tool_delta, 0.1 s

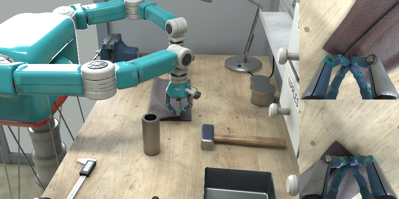R 77 662 1054, 0 100 1, -99 0 11, 3, tips 0 -9 119, 7 0 118, 0 7 119, -8 0 119. L 89 662 1344, 0 100 0, -11 0 -99, 4, tips 0 11 120, 8 0 119, 0 -7 118, -7 0 118. Camera 696, -2 50 87, 100 4 0

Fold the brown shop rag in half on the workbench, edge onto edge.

R502496502500501500497t500519487i472500477m500473476r529500476 L500498502501500500496t500479485i473500478m500527477r527500478
